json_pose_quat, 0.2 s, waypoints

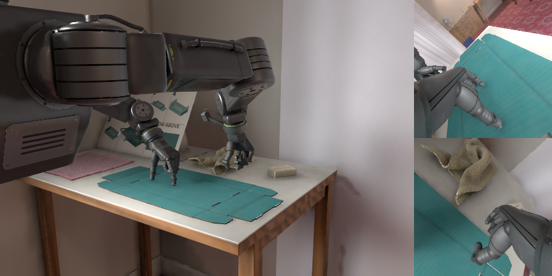R 629 -105 779, -36 3 -93, 93 -7 -36, 28, tips 13 11 90, 13 67 91, 5 37 63, -8 34 56, -18 33 50. L 519 52 755, 0 -1 -100, 6 100 -2, 52, tips 13 10 103, 13 -73 107, 5 -36 63, -9 -33 56, -18 -33 50. Base. Camera -264 -597 1082, 82 53 -20, 54 -84 -1
{"right": {"position": [0.629, -0.105, 0.779], "rotation": [0.135, -0.722, -0.668, 0.124], "gripper": 0.028, "thumb": [0.013, 0.011, 0.090], "index": [0.013, 0.067, 0.091], "middle": [0.005, 0.037, 0.063], "ring": [-0.008, 0.034, 0.056], "little": [-0.018, 0.033, 0.050]}, "left": {"position": [0.519, 0.052, 0.755], "rotation": [0.001, -0.029, -1.000, 0.008], "gripper": 0.052, "thumb": [0.013, 0.010, 0.103], "index": [0.013, -0.073, 0.107], "middle": [0.005, -0.036, 0.063], "ring": [-0.009, -0.033, 0.056], "little": [-0.018, -0.033, 0.050]}, "base": [0.000, 0.000, 0.000]}

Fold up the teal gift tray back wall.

{"right": {"position": [0.630, -0.164, 0.779], "rotation": [0.134, -0.723, -0.667, 0.124], "gripper": 0.029, "thumb": [0.013, 0.011, 0.091], "middle": [0.006, 0.037, 0.062], "ring": [-0.008, 0.033, 0.056], "little": [-0.018, 0.033, 0.049]}, "left": {"position": [0.517, 0.005, 0.750], "rotation": [0.001, -0.034, -0.999, 0.000], "gripper": 0.055, "thumb": [0.012, 0.011, 0.103], "index": [0.013, -0.079, 0.106], "ring": [-0.009, -0.034, 0.056]}, "base": [0.000, -0.001, 0.000]}
